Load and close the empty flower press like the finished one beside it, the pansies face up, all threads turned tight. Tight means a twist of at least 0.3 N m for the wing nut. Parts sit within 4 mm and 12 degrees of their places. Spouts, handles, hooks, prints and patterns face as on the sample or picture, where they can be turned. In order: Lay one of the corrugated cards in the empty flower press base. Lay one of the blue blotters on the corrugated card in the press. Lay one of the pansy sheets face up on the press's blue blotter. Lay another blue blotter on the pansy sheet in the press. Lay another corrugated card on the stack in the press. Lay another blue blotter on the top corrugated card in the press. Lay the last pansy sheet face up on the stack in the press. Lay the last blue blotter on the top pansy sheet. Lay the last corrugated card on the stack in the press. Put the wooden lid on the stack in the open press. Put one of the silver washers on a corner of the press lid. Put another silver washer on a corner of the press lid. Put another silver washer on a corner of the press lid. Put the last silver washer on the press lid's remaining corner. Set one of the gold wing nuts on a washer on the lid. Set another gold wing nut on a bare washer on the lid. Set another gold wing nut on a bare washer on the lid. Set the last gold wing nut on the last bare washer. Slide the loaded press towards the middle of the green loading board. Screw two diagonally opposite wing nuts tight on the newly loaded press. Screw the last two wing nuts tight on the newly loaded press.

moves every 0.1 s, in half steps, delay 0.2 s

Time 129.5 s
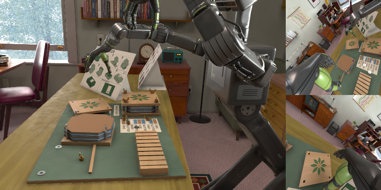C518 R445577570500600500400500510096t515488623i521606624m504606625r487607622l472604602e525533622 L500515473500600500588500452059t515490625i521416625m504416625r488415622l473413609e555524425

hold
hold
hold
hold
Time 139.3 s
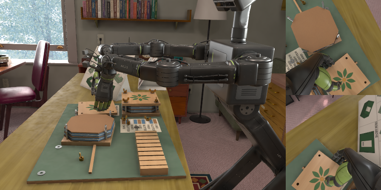C518 R439608584497575434469562572060t515509625i521584625m504584626r487584621l472587609e522554621 L449607543470565569501427569060t515491625i521416625m504416625r488415622l473413609e526557482

R505528496 L503530499
R505510489 L502512505
R507502486 L503502513
R507496481 L501496516
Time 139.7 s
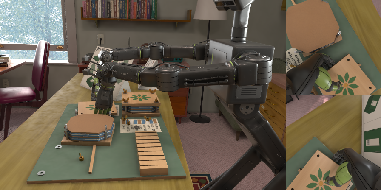C518 R439616583497575434469562572060t515509625i521584625m504584626r487584621l472587609e522557620 L448615543469565570502427568060t515491625i521416625m504416625r488415622l473413609e526561482

R506496483 L502496514
R505498485 Li500501500
R505494487i500497500 L503494508i500502500m500503500
R505486487498500499500i500496500m500496500r500500501 L503484508i500503500m500504501
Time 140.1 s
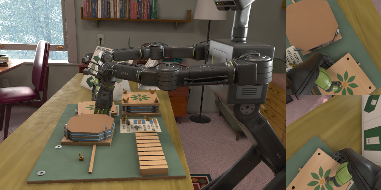C518 R439616581497576435470561573063t515509625i521587625m504587625r487585621l472587609e522557620 L448615545469565569501428569063t515491625i521414625m504413625r488415622l473413609e527561486

R504472488i500495500m500495499 L503470508
R504456488m500494499 L505456507i500504500m500507500
R505456489m500491499 L506458505i500505501
Ri500501500m500490499 L506474505i500505500m501509499
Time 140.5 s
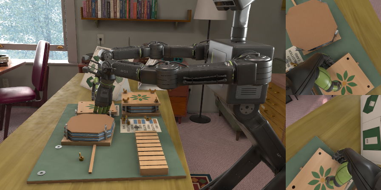C518 R439611581497576435470561573063t515509625i521583625m504590625r487586622l472587609e522555620 L447611546469566569501428569064t515491624i521414625m504411626r488415622l473413609e526559486

Rm500489499r501498499 Li500505500m501509499
Rm500488499 Lm501510499
Rm500486499 Lm500509499
Rm500485498 Lm500510499
